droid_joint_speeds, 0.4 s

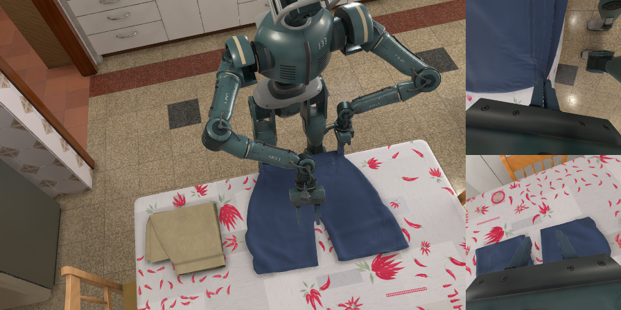R joints 92 31 -113 97 43 -66 -84, 595 -156 216, 66 -14 -74, -21 -98 0, 49. L joints 63 40 -124 126 19 -67 7, 273 132 29, 29 -9 -95, -92 23 -30, 3. Torso joints 487. Base. Camera 976 -399 1404, -52 5 -85, 27 96 -11

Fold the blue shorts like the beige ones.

[0.00, 0.00, 0.00, 0.00, 0.00, 0.00, 0.00, 0.56, 0.03, -0.16, 0.04, -0.09, 0.10, 0.01, -0.12, 0.95, 0.000, 0.002, 0.013, 0.140]
